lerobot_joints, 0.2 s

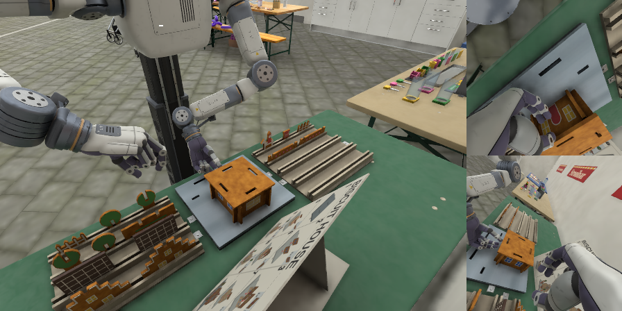R joints -67 111 39 101 155 -39 -90, 478 -284 274, 6 21 -98, 26 94 22, 31, tips 15 24 124, 23 70 126, 6 70 125, -10 40 67, -22 39 60. L joints 37 4 -110 91 -13 -92 -70, 387 -53 73, 100 1 -7, 7 0 100, 22, tips 15 -28 124, 23 -65 125, 6 -65 125, -10 -40 66, -21 -40 59. Torso joints 839. Base. Camera 914 -356 618, -64 44 -63, 59 81 -4
{"right_j1.pos": -66.7, "right_j2.pos": 110.9, "right_j3.pos": 39.0, "right_j4.pos": 101.1, "right_j5.pos": 154.7, "right_j6.pos": -39.4, "right_j7.pos": -90.2, "right_grip.pos": 32, "right_thumb_x.pos": 15.1, "right_thumb_y.pos": 23.9, "right_thumb_z.pos": 124.4, "right_index_x.pos": 23.4, "right_index_y.pos": 70.0, "right_index_z.pos": 125.7, "right_middle_x.pos": 6.0, "right_middle_y.pos": 69.8, "right_middle_z.pos": 125.4, "right_ring_x.pos": -9.7, "right_ring_y.pos": 40.2, "right_ring_z.pos": 66.6, "right_little_x.pos": -21.7, "right_little_y.pos": 38.8, "right_little_z.pos": 60.0, "left_j1.pos": 36.7, "left_j2.pos": 4.1, "left_j3.pos": -110.0, "left_j4.pos": 91.3, "left_j5.pos": -12.7, "left_j6.pos": -91.7, "left_j7.pos": -69.5, "left_grip.pos": 23, "left_thumb_x.pos": 15.1, "left_thumb_y.pos": -28.4, "left_thumb_z.pos": 124.1, "left_index_x.pos": 23.4, "left_index_y.pos": -65.1, "left_index_z.pos": 125.1, "left_middle_x.pos": 6.3, "left_middle_y.pos": -65.3, "left_middle_z.pos": 124.8, "left_ring_x.pos": -10.0, "left_ring_y.pos": -40.1, "left_ring_z.pos": 66.0, "left_little_x.pos": -21.1, "left_little_y.pos": -39.6, "left_little_z.pos": 59.2, "t1.pos": 839.3, "forward.pos": 0.0, "left.pos": 0.0, "turn_left.pos": 0.0}

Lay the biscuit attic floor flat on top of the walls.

{"right_j1.pos": -66.7, "right_j2.pos": 110.9, "right_j3.pos": 39.0, "right_j4.pos": 101.1, "right_j5.pos": 154.8, "right_j6.pos": -39.4, "right_j7.pos": -90.2, "right_grip.pos": 33, "right_thumb_x.pos": 14.6, "right_thumb_y.pos": 23.2, "right_thumb_z.pos": 124.7, "right_index_x.pos": 23.4, "right_index_y.pos": 69.7, "right_index_z.pos": 126.0, "right_middle_x.pos": 6.0, "right_middle_y.pos": 70.0, "right_middle_z.pos": 125.5, "right_ring_x.pos": -9.7, "right_ring_y.pos": 40.2, "right_ring_z.pos": 66.7, "right_little_x.pos": -21.6, "right_little_y.pos": 38.8, "right_little_z.pos": 60.1, "left_j1.pos": 37.1, "left_j2.pos": 3.9, "left_j3.pos": -109.8, "left_j4.pos": 90.6, "left_j5.pos": -12.4, "left_j6.pos": -91.4, "left_j7.pos": -70.0, "left_grip.pos": 22, "left_thumb_x.pos": 15.1, "left_thumb_y.pos": -28.6, "left_thumb_z.pos": 124.1, "left_index_x.pos": 23.5, "left_index_y.pos": -65.6, "left_index_z.pos": 125.2, "left_middle_x.pos": 6.2, "left_middle_y.pos": -65.5, "left_middle_z.pos": 125.0, "left_ring_x.pos": -10.0, "left_ring_y.pos": -39.6, "left_ring_z.pos": 65.7, "left_little_x.pos": -21.3, "left_little_y.pos": -39.8, "left_little_z.pos": 59.1, "t1.pos": 839.3, "forward.pos": 0.0, "left.pos": 0.1, "turn_left.pos": 0.0}
